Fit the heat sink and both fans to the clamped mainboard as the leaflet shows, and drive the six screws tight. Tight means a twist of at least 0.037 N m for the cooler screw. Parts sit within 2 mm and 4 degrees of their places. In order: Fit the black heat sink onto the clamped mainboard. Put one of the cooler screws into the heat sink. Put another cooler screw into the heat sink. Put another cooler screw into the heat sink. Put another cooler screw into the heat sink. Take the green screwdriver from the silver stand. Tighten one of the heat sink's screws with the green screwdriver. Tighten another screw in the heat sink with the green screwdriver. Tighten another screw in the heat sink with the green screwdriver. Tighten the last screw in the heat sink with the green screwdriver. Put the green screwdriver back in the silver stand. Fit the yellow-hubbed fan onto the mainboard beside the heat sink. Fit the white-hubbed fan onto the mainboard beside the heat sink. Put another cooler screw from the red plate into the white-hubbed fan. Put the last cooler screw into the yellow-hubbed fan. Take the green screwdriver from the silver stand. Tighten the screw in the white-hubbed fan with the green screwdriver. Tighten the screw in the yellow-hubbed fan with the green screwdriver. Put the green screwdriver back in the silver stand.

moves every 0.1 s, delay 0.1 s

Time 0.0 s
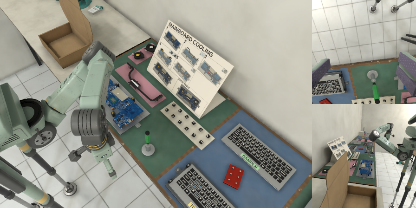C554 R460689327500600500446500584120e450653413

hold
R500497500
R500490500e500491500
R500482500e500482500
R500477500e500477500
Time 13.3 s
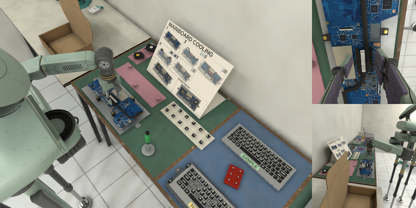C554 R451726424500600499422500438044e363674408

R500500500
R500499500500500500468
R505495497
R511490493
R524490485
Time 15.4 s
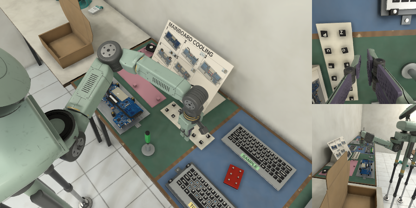C554 R541722368499600500421499438012e466659417

R558500465
R558502465
R557504465
R553507468
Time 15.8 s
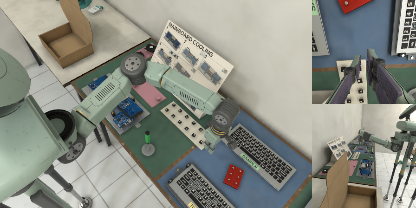C554 R565722353499600500421499439012e488662401

R549510471
R539516478
R528520485
R516519493
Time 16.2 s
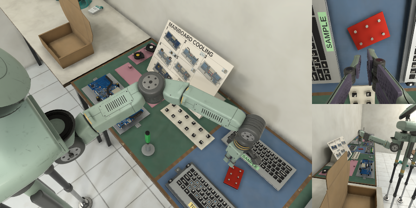C554 R581728343499600500421499439012e501667385

R507516498
R502510501
hold
hold
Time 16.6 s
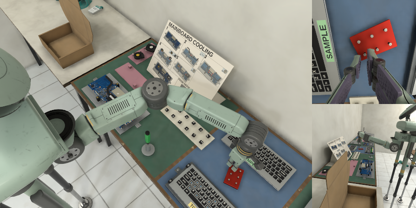C554 R583732342500600500421499439012e503670384

hold
R499502500
R498504499
R498506499
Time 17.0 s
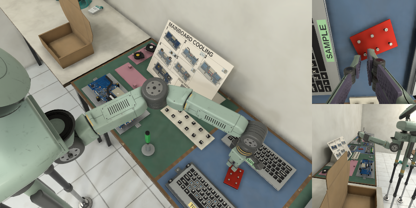C554 R582733342500600500421500439012e502670384

R499505500
R500504500
R500503500
R500503500
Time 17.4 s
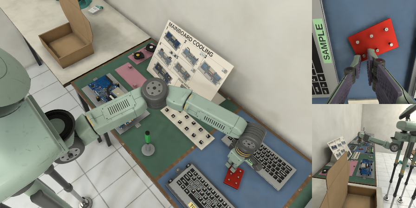C554 R582735342500600500421500439012e502671384

hold
R500500500
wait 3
R500500500500500500494
hold
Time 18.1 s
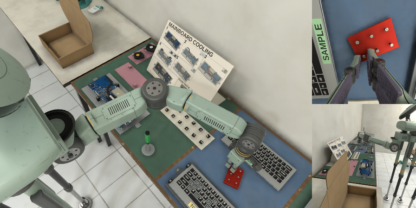C554 R582735342500600500421500439012e502671384

hold
hold
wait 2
R500498500
R500496500
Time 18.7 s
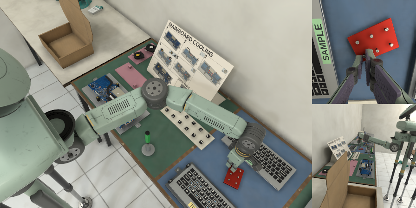C554 R582735342500600500421500439006e502671384

R500492500
R500488500
R496482503500501500500
R490478507
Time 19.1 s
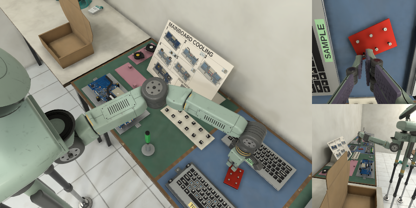C554 R582731342500600500421500439006e502668385

R476478516500501500500
R462482524500502500500
R451488531500502500500
R446493535500502500500
